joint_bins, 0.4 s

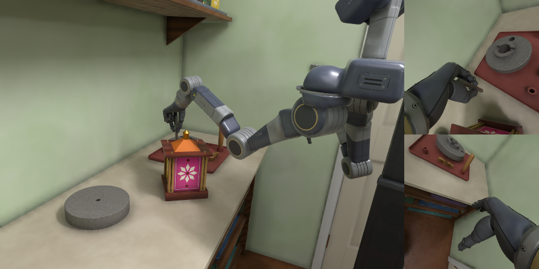R joints 97 21 -52 129 42 -105 -17, 335 -362 952, 0 0 -100, 100 0 0, 96, tips 15 -12 123, 21 106 124, 4 106 125, -13 107 122, -28 104 102. L joints -15 62 14 58 -8 -81 -8, 693 99 996, 0 -1 -100, -98 18 0, 3, tips 15 -36 124, 24 -55 126, 6 -53 125, -10 -41 57, -22 -41 52. Torso joints 583. Base. Camera -136 916 1354, 61 -73 -31, -75 -66 7

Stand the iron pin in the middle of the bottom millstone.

128 128 128 128 128 128 128 255 128 128 128 128 128 128 128 128 128 128 128 128 128 128 128 157 139 134 116 127 129 122 0 128 128 128 128 128 128 128 128 128 128 128 128 128 128 128 128 128 128 128
